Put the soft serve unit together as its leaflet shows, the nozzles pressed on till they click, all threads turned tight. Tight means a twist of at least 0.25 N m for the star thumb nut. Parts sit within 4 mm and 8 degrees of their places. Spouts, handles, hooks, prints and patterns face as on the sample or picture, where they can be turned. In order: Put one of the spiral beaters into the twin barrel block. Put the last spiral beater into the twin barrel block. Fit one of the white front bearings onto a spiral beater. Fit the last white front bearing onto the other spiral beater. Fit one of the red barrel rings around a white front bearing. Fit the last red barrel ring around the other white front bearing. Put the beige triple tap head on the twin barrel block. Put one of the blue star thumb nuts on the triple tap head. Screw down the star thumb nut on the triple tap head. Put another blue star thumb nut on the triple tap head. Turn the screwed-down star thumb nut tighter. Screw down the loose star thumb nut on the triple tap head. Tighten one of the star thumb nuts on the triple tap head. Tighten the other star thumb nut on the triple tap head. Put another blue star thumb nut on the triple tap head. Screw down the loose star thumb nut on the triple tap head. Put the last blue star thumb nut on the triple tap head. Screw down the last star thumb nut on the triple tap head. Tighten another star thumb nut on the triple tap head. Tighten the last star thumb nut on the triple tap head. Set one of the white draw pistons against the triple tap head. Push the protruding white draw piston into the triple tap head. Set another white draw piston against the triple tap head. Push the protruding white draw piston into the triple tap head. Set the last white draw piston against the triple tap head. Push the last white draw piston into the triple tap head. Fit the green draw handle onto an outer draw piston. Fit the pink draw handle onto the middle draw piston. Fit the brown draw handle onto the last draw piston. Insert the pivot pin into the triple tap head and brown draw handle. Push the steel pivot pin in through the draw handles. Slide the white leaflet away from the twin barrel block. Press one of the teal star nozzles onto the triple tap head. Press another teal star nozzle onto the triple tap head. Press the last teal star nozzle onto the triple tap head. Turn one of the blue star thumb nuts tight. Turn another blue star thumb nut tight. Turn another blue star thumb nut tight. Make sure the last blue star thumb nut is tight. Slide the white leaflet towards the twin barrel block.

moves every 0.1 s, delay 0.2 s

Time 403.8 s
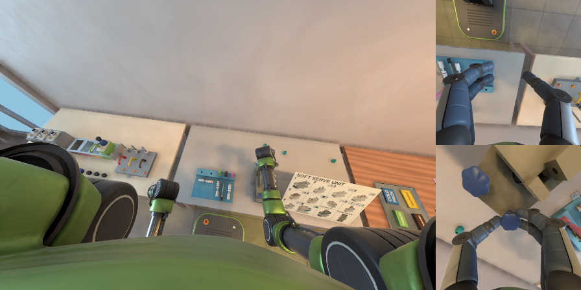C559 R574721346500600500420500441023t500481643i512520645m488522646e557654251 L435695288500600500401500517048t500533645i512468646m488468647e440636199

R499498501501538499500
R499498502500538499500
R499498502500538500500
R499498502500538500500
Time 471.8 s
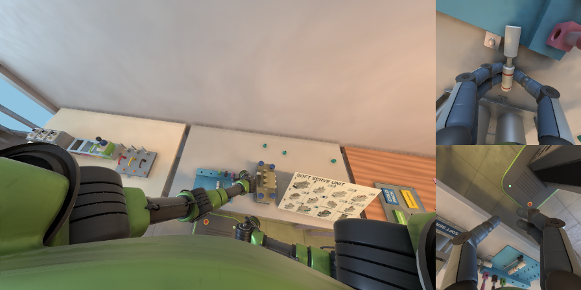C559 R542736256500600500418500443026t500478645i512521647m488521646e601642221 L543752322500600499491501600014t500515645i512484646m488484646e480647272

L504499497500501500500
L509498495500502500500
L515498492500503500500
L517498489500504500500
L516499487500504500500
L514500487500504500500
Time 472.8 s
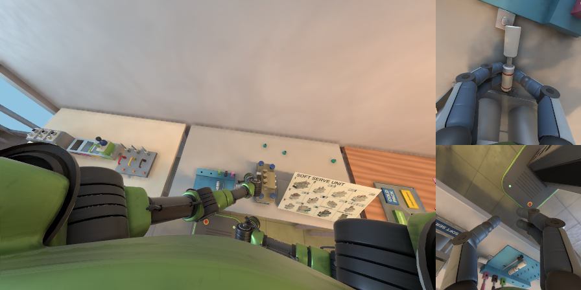C559 R542736256500600500418500443026t500478645i512521647m488521646e600642221 L550752317500600499498501600014t500515645i512484646m488484646e486645272

Lt500502500i500498500m500498500
Lt500503500i500496500m500496500
L499499499t500504500i500495500m500495500
Lt500508500i500492500m500494500
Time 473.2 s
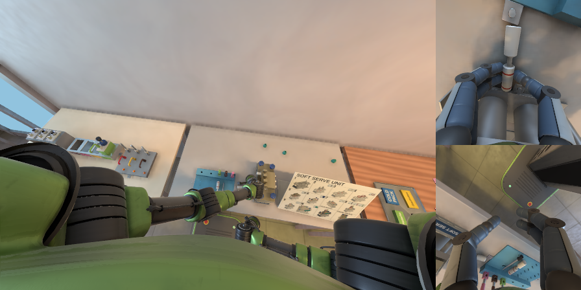C559 R542736256500600500418500443026t500478645i512521647m488521646e600642221 L552752315500600499499501600017t500516645i512483647m488483646e488644272

Lt500508500i500495500
Lt500505500
hold
hold
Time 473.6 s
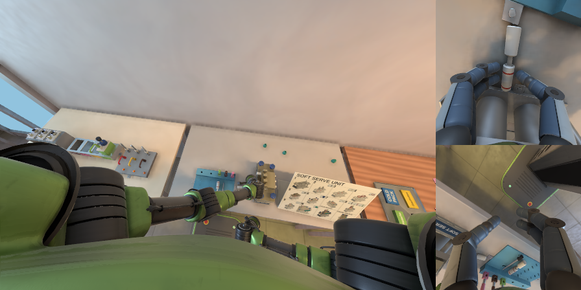C559 R542736256500600500418500443026t500478645i512521647m488521646e600642221 L552752315500600499499501600029t500523645i512477646m488477646e488644272

hold
L492499499500501499500
L484499499500502499500
L474499499
L469499499501502500500
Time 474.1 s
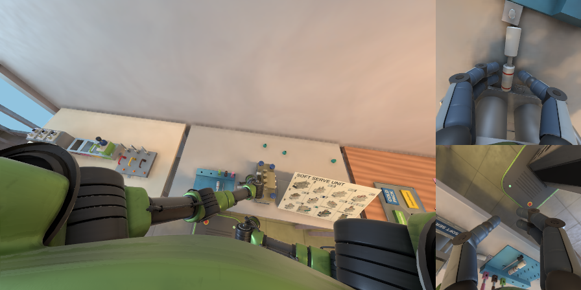C559 R542736256500600500418500443026t500478645i512521647m488521646e600642221 L551752315500600499500501600032t500525645i512476646m488476646e487645271

L469500499
L473501499
L482501499
hold
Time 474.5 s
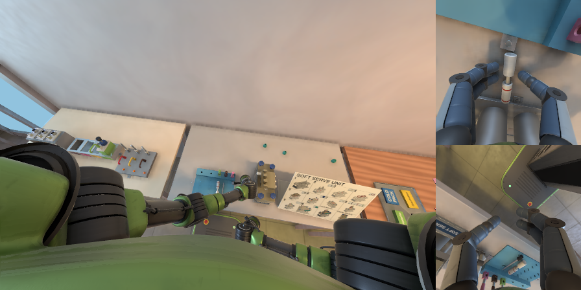C559 R542736256500600500418500443026t500478645i512521647m488521646e601642221 L543752315500600500502500600032t500525645i512476646m488476646e476650268

hold
Lt500497500i500503500m500503500
Lt500496500i500504500m500504500
hold
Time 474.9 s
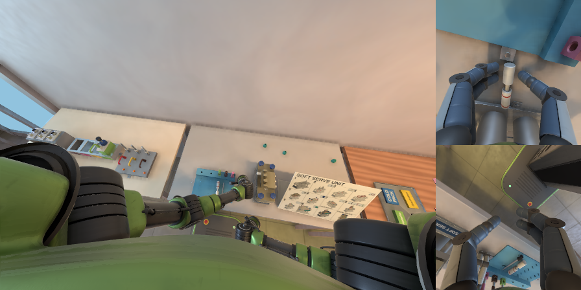C559 R542736256500600500418500443026t500478645i512521647m488521646e601642221 L539752315500600500502500600032t500525645i512476646m488476646e472651267

Lt500496500i500504500m500504500
Lt500496500i500504500m500504500
Li500504500m500504500
Lt500496500i500504500m500504500
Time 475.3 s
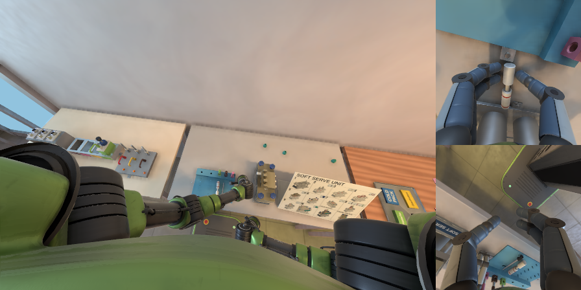C559 R542736256500600500418500443026t500478645i512521647m488521646e601642221 L539752315500600500502500600023t500521645i512480646m488480646e472651267

Li500504500m500504500
Lt500496500i500504500m500504500
Lt500501500i500504500m500504500
Lt500494498i500504499m500504499
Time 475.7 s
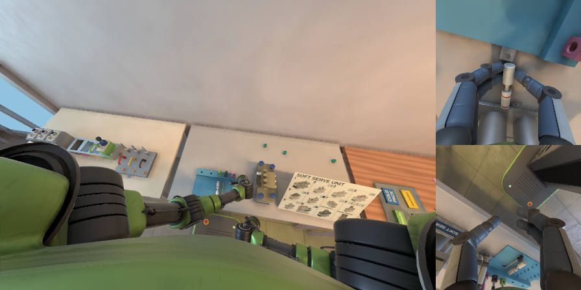C559 R542736256500600500418500443026t500478645i512521647m488521646e601642221 L539752315500600500502500600016t500518645i512484646m488484646e472651267

Lt500482491i500513494m500513494
Lt500470483i500521489m500521489
Lt500469482i500524488m500524488
Lt500471484
hold
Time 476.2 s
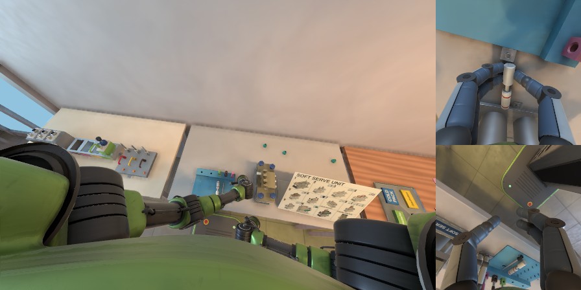C559 R542736256500600500418500443026t500478645i512521647m488521646e601642221 L539752315500600500502500600012t500515644i512486646m488486646e472651267

Lt500472485
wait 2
L499493500
L498485501500501500500
L495473504500503500500
L491462508500505500500
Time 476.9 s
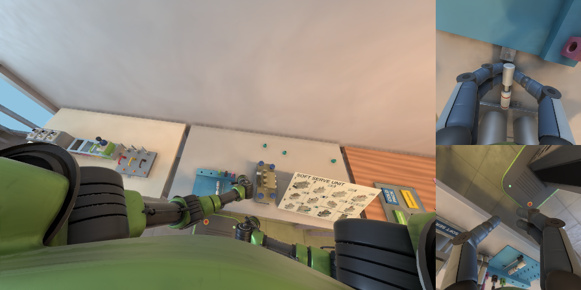C559 R542736256500600500418500443026t500478645i512521647m488521646e601642221 L539751315500600500502500600012t500514643i512486646m488486646e472651266

L489449515500507500500
L492439520500508499500
L504439522500508499500
L516448520500508499500
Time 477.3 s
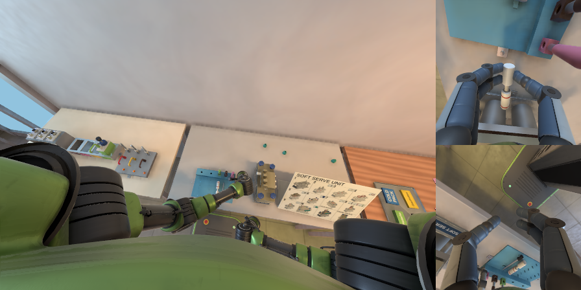C559 R542736256500600500418500443026t500478645i512521647m488521646e601642221 L537739318500600500507500600012t500514643i512486646m488486646e465653264

L521465514
L520482507500504500500
L514493502
L508498500t500473485i500525487m500525487
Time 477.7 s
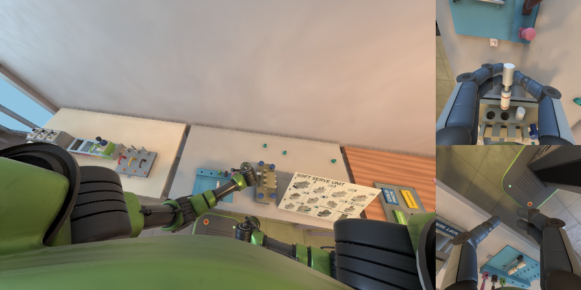C559 R542736256500600500418500443026t500478645i512521647m488521646e601642221 L542723324501600500515500599012t500514643i512486646m488486646e464653264

hold
hold
hold
hold
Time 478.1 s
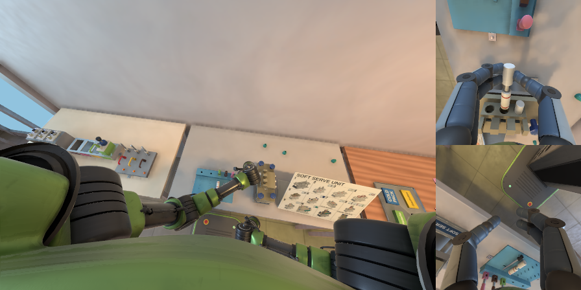C559 R542736256500600500418500443026t500478645i512521647m488521646e600642221 L545723325501600500516500599011t500514643i512486646m488486646e466652266

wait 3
L502500498
L506500498500500499500
L509499497
L511499497
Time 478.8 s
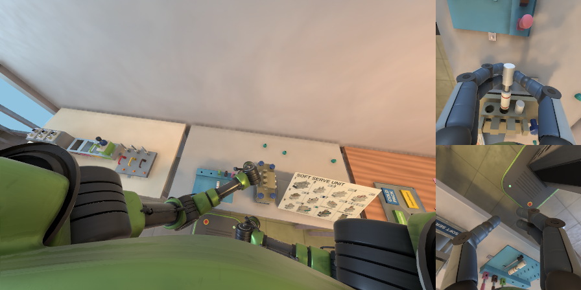C559 R542736256500600500418500443026t500478645i512521647m488521646e601642221 L545723324501600500516500599011t500514643i512486646m488486646e467652266

L512499497
L513499497
L515499497
L520498496
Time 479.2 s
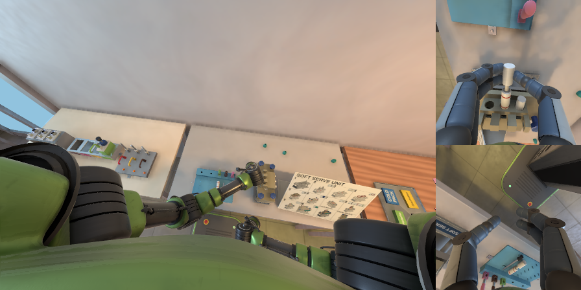C559 R542736256500600500418500443026t500478645i512521647m488521646e601642221 L548723324501600500516500599011t500514643i512486646m488486646e469652267

L522498496
L522498496
L518498497
Lt500473486
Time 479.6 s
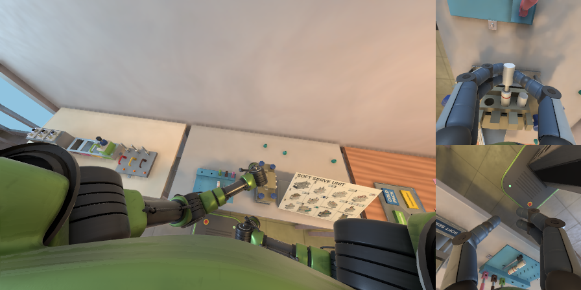C560 R543735256501600500418501443026t500478645i512521647m488521646e602642221 L553723323501600499516500599011t500514643i512486646m488486646e474651268

hold
hold
hold
L502498499
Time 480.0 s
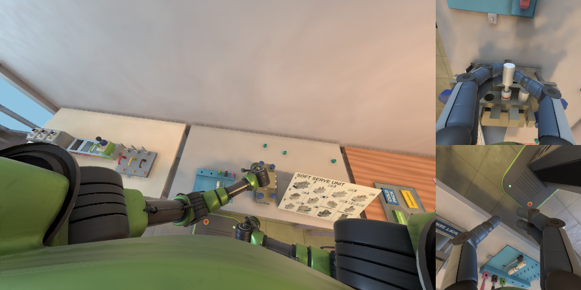C559 R542736256500600500418501443026t500478645i512521647m488521646e601642221 L556723322501600500516500599011t500514643i512486646m488486646e476650269

L500498500t500479490i500520491m500519491
L499498500t500493498i500507498m500507498
Lt500501500i500499500m500499500
Lt500502500i500498500m500498500
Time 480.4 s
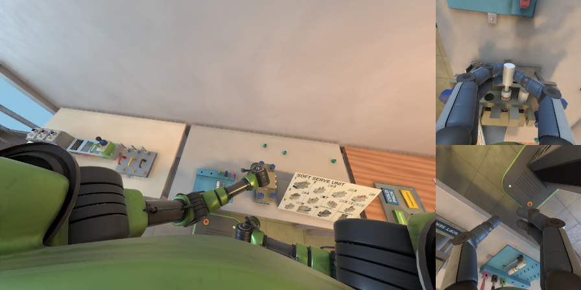C559 R542736256500600500418501443026t500478645i512521647m488521646e601642221 L555723322501600499516500599012t500515643i512486646m488486646e476650269

Lt500503500i500497500m500497500
Lt500504500i500496500m500497500
Lm500497500
Lt500502500i500496500m500496500
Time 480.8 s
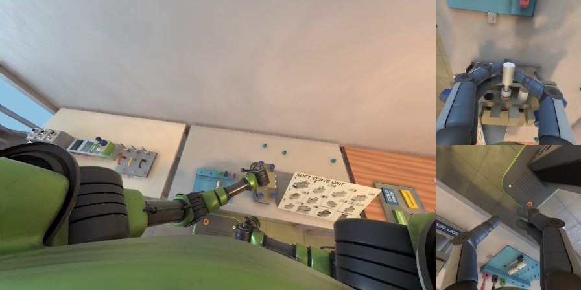C559 R542736256500600500418500443026t500478645i512521647m488521646e601642221 L555723323502600500516500599018t500518644i512483646m488483646e475650269

Lt500502501
Lt500503501i500497500m500497500
L497499499
L492499500
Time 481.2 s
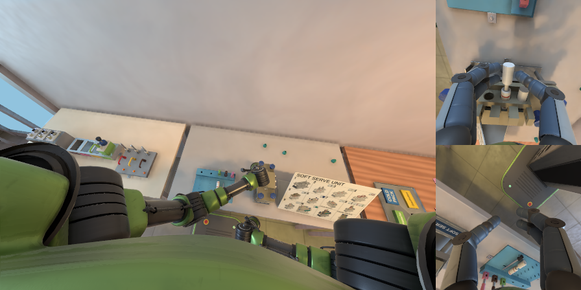C559 R542736256500600500418500443026t500478645i512521647m488521646e601642221 L555723323502600500516500599025t500521644i512479646m488479646e475650269

L485498501
L478498502500501500500t500501500
L475498502500502500500
L478498499500505500500
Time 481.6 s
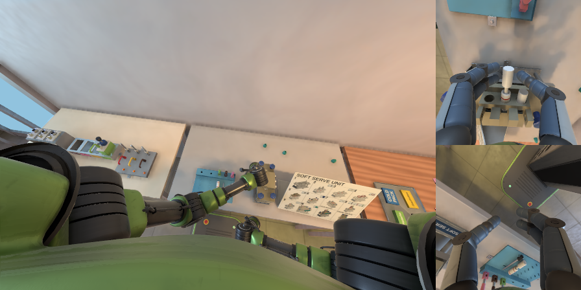C559 R542736256500600500418500443026t500478645i512521647m488521646e600642221 L552723323502600499516500599028t500523645i512477646m488478646e473650268

L484499495500509500500
L489499489501515501500
L491499486501519501500
L493500486501518501500
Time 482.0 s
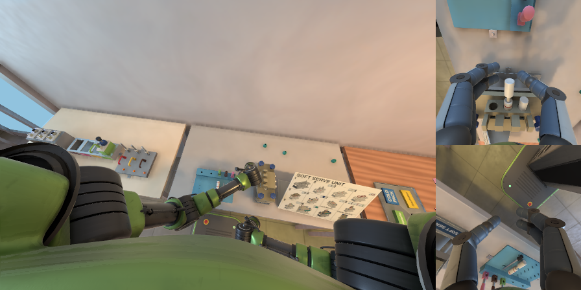C559 R542736256500600500418500443026t500478645i512521647m488521646e601642221 L546722323502600499523500597029t500524645i512477646m488478646e467652266

L495499489500514500500
L496500493500508500500
hold
hold
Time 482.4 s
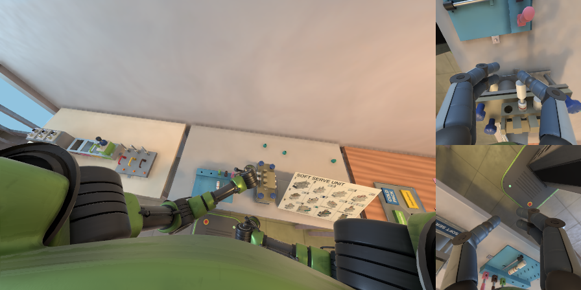C559 R542736256500600500418500443026t500478645i512521647m488521646e601642221 L544722319500600500540500592029t500524645i512477646m488478646e462654263

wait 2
L500499499
L503499499
L505499499
L506499498
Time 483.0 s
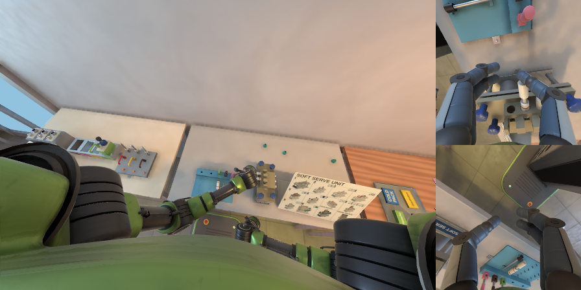C559 R542736256500600500418500443026t500478645i512521647m488521646e601642221 L544722319500600500542500591029t500524645i512477646m488478646e461654262

L507499498
L507499498
L507498499t500501500
L509498498t500501501
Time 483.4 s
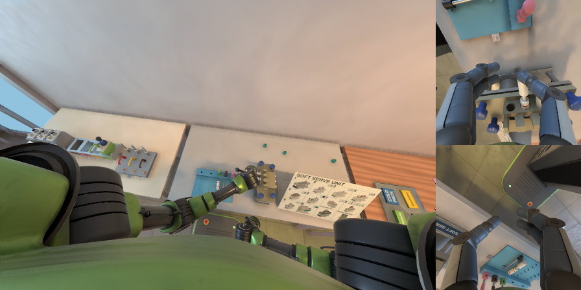C559 R542736256500600500418500443026t500478645i512521647m488521646e601642221 L546722318500600500542500591029t500524645i512477646m488478646e462653263

L511498498
L513498497
L513499497t500504501
L514499497t500505501
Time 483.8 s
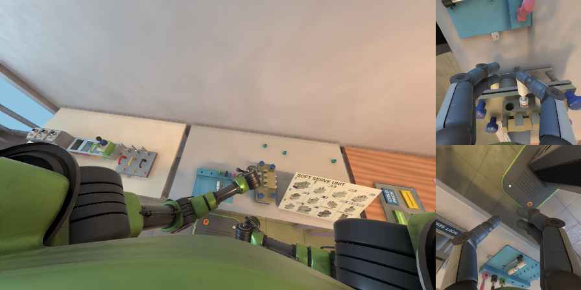C560 R543736256500600500418501443026t500478645i512521647m488521646e602642221 L548722318500600500541500591027t500522645i512477646m488478646e465653264

L514498497t500505501
L514498497t500505502
L513498497t500505502
L513498497
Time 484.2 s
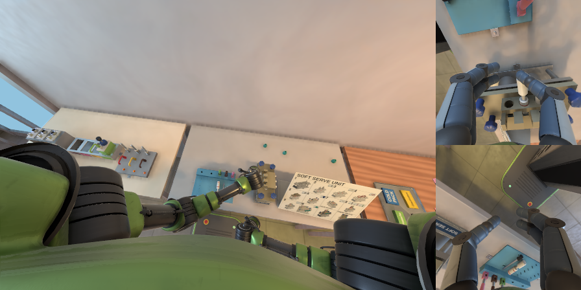C559 R543736256500600500418501443026t500478645i512521647m488521646e601642221 L550722318500600500541500591028t500522645i512477646m488478646e467653264

L513498497t500505501
L513498497
L513499497
L514499497
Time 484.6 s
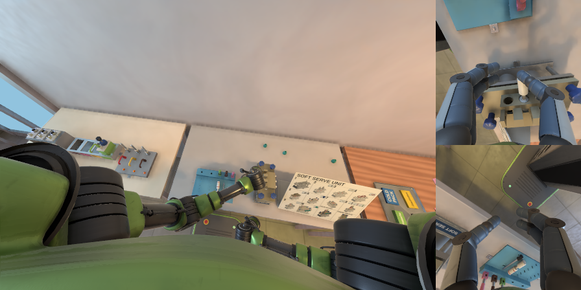C559 R543736256500600500418501443026t500478645i512521647m488521646e602642221 L553722317500600500541500591029t500524646i512477646m488478646e469652265

L514499497
L514498497
L513498497
L513498497
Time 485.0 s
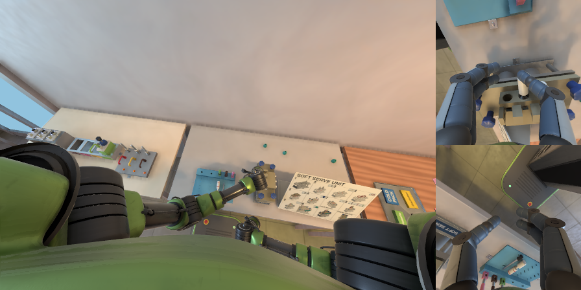C559 R543736256500600500418501443026t500478645i512521647m488521646e601642221 L555722317500600500541500591030t500524646i512477646m488478646e471652265

L513498497t500504500
L514498497
L515499497
L514499497
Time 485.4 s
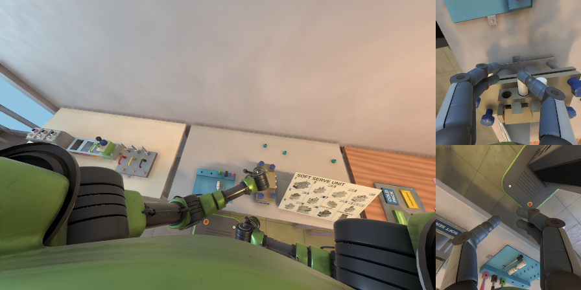C559 R543736256500600500418501443026t500478645i512521647m488521646e602642221 L557722316500600500541500591029t500523645i512477646m488478646e473651266

L513499497
hold
hold
hold
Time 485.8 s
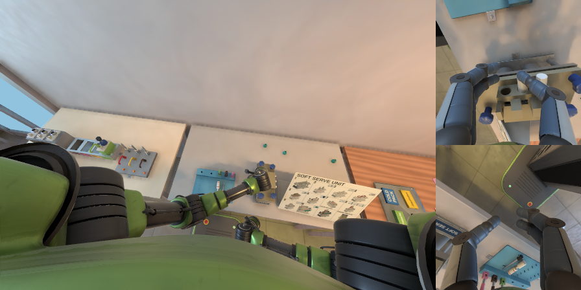C559 R543736256500600500418501443026t500478645i512521647m488521646e601642221 L559722316499600500541500591029t500523645i512477646m488478646e475650267

Lt500505502
Lt500506502
hold
L503498499
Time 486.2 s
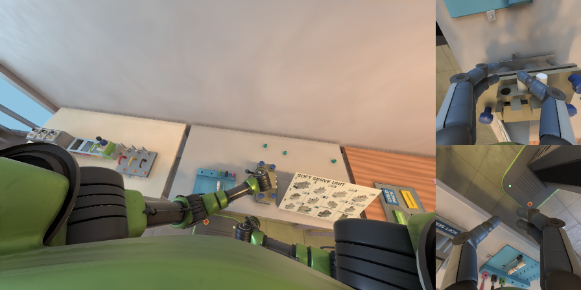C560 R543735256501600500418501443026t500478645i512521647m488521646e602642221 L560722316500600500540500592029t500523645i512477646m488478646e476650267

L495498500t500502501i500502500m500502500
L486499501500499499500t500496499i500503499m500503499
L477500502500493500500t500487496i500509498m500509498
L465504500500482500500t500480492i500514496m500514496
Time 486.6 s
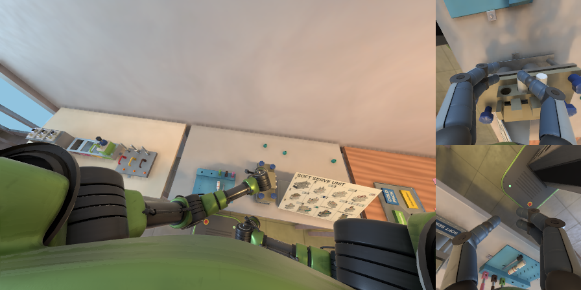C559 R543736256501600500418501443026t500478645i512521647m488521646e602642221 L559722316500600500541500591030t500524646i512477646m488478646e474651266

L456506497500471500500t500502501i500499501m500499501
L450511492500462500500t500508503
L448514489500457500500
L449517487500454501500
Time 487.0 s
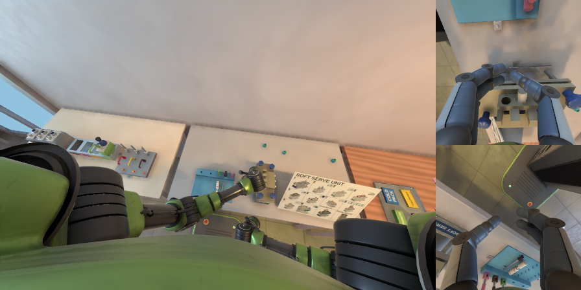C559 R542736256500600500418500443026t500478645i512521647m488521646e600642221 L549723317501600500526500597006t500510641i512487644m488488644e466653264

L450517486500453501500
L450517486500453501500
L450517486500453500500
L448517486500454501500
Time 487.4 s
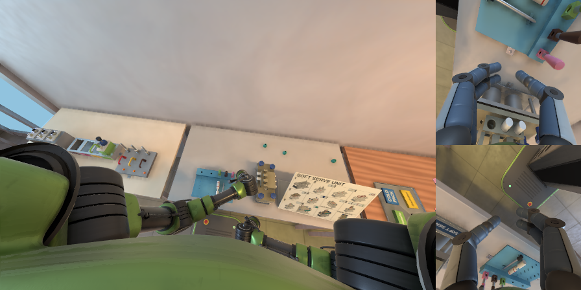C559 R542736256500600500418501443026t500478645i512521647m488521646e601642221 L533728313501600500477501597024t500521645i512480647m488480646e460654261

L447517486500454501500
L447518485500454501500
L449518485500453500500
L456517487500455500500
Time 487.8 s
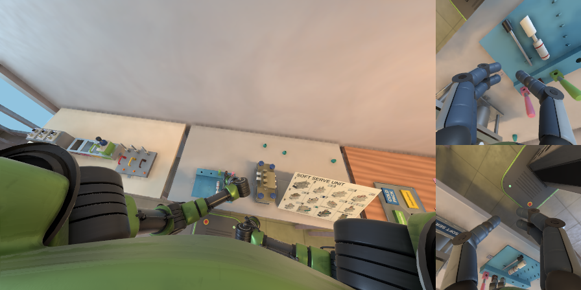C559 R542736256500600500418500443026t500478645i512521647m488521646e601642221 L517734309501600500432501573025t500521645i512480647m488480646e454655259

L464515489499458501500
L476513492499468501500
L487510496500478501500
L495506498500488500500
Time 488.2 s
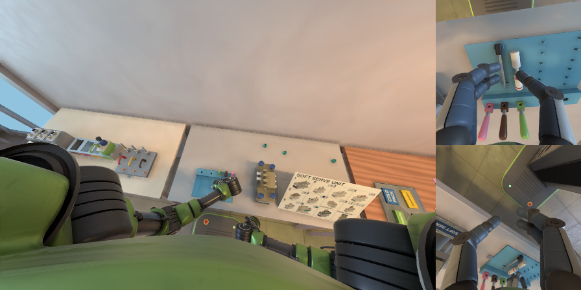C559 R542736256500600500418501443026t500478645i512521647m488521646e601642221 L503739305501600500405501532025t500521645i512480647m488480646e449655256

L498504499500494500500
hold
hold
hold
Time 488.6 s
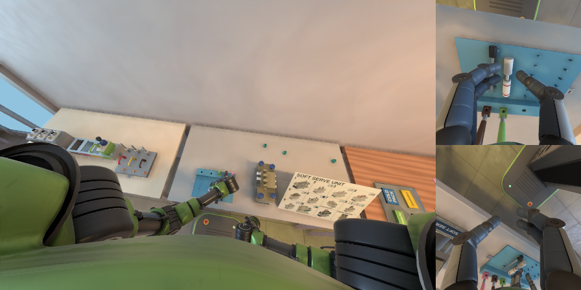C559 R542736256500600500418500443026t500478645i512521647m488521646e601642221 L499742304500600500401500512025t500521645i512480647m488480646e450655257

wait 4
L499504500
L499509500
L499515500
L499518500
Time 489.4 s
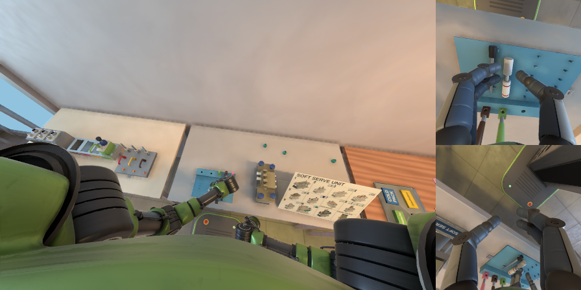C559 R542736256500600500418500443026t500478645i512521647m488521646e601642221 L499742304500600500401500512025t500521645i512480647m488480646e450655257

L499519500
L499516500
L500511500
hold
